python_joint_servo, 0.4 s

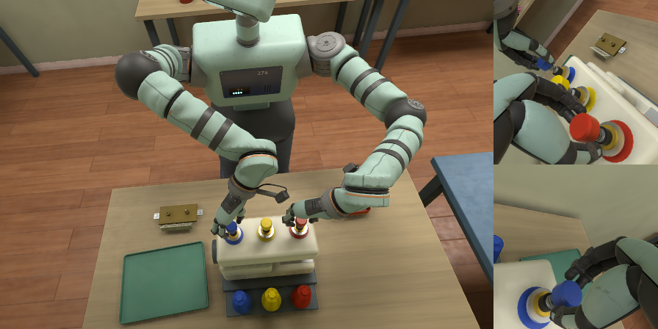R joints 136 34 -117 88 130 -100 154, 567 -84 263, 0 -1 -100, 59 -81 0, 30, tips 13 19 104, 20 62 105, 5 60 105. L joints 91 48 -55 76 141 -94 -19, 568 85 261, 0 1 -100, 7 100 1, 32, tips 13 -18 104, 19 -63 106, 5 -63 105. Torso joints 185. Base. Camera 817 -31 903, -55 -1 -83, 7 100 -6
right.servo_j([2.368, 0.599, -2.034, 1.528, 2.264, -1.739, 2.695])
right.gripper.move(0.030)
right.move_thumb(0.013, 0.019, 0.104)
right.move_index(0.020, 0.062, 0.105)
right.move_middle(0.005, 0.060, 0.105)
left.servo_j([1.583, 0.846, -0.962, 1.329, 2.458, -1.648, -0.328])
left.gripper.move(0.032)
left.move_thumb(0.013, -0.018, 0.104)
left.move_index(0.019, -0.063, 0.106)
left.move_middle(0.005, -0.063, 0.105)
torso.move(0.185)
base.move(0.000, 0.000, 0.000)

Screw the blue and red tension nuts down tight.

right.servo_j([2.161, 0.943, -1.751, 1.832, 1.705, -1.356, 1.887])
right.gripper.move(0.033)
right.move_thumb(0.013, 0.017, 0.104)
right.move_middle(0.005, 0.062, 0.105)
left.servo_j([1.675, 1.037, -1.167, 1.750, 1.821, -1.243, 0.731])
left.gripper.move(0.033)
left.move_thumb(0.013, -0.017, 0.104)
left.move_index(0.020, -0.063, 0.105)
